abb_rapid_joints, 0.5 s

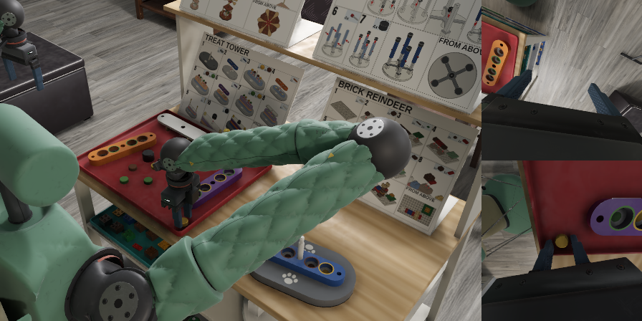R joints 124 36 -115 142 -76 67 5, 446 -69 27, 0 0 -100, 100 2 0, 34. L joints 122 87 -92 119 107 -115 36, 516 552 227, 0 0 -100, 0 100 0, 110. Torso joints 454. Camera -339 -710 989, 68 40 -61, 52 -86 1
T_ROB_R: MoveAbsJ [123.8,36.3,-115.4,141.9,-75.7,67.0,5.2], vmax, fine, tool0;
T_ROB_R: g_MoveTo 33.8;
T_ROB_L: MoveAbsJ [122.4,87.0,-92.2,119.0,106.9,-115.2,35.6], vmax, fine, tool0;
T_ROB_L: g_MoveTo 110.0;
Set_torso [453.6];

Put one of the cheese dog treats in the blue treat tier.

T_ROB_R: MoveAbsJ [124.2,36.4,-115.0,141.7,-74.8,67.4,4.8], vmax, fine, tool0;
T_ROB_R: g_MoveTo 18.8;
